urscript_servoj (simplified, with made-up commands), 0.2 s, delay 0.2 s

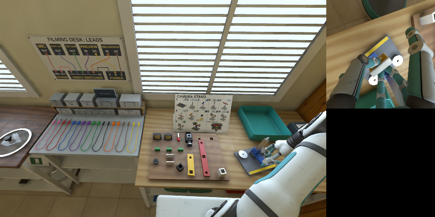R joints 52 53 82 8 60 -73, 425 -423 921, -7 27 -96, 96 28 1, 14, tips 0 -14 145, 89 -29 145, 8 13 145, -8 13 145, -98 -31 141. Torso joints 773. Base. Camera 23 186 1722, 70 3 -71, 4 -100 0
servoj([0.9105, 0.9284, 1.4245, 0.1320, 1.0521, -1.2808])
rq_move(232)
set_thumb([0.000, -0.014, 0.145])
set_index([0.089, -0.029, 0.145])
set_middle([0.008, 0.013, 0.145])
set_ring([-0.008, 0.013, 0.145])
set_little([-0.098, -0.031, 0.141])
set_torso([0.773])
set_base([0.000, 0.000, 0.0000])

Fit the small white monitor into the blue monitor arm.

servoj([0.9135, 0.9993, 1.3433, 0.1244, 1.0655, -1.3028])
rq_move(255)
set_thumb([0.000, 0.012, 0.125])
set_middle([-0.002, -0.010, 0.130])
set_ring([0.002, -0.011, 0.128])
set_little([-0.100, -0.032, 0.141])
set_base([0.000, 0.000, 0.0001])
